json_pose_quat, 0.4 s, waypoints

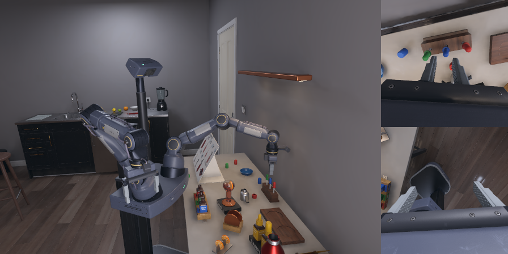R 240 -410 329, 0 0 -100, -50 -87 0, 110. L 648 310 161, 0 0 -100, 21 -98 0, 29. Base. Camera 759 -1059 808, -41 88 -26, 91 41 -4
{"right": {"position": [0.240, -0.410, 0.329], "rotation": [0.001, -0.966, 0.259, 0.000], "gripper": 0.110}, "left": {"position": [0.648, 0.310, 0.161], "rotation": [0.002, -0.994, -0.108, 0.001], "gripper": 0.029}, "base": [0.000, 0.000, 0.000]}

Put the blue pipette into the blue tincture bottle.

{"right": {"position": [0.240, -0.410, 0.328]}, "left": {"position": [0.650, 0.306, 0.104], "rotation": [0.001, -0.993, -0.115, 0.002]}}
